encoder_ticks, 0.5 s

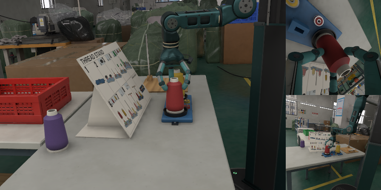R joints 22 2 87 -9 -89 -85, 390 -64 853, 23 46 -86, 38 77 52, 56, tips 0 -34 152, 33 19 152, -32 18 152. Torso joints 834. Base. Camera 941 764 1145, -43 -85 -30, -88 47 -6
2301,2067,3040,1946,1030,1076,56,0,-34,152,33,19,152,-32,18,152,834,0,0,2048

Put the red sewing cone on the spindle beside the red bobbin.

2302,2064,3029,1946,1044,1078,40,0,-32,151,19,17,149,-19,17,149,834,0,0,2048
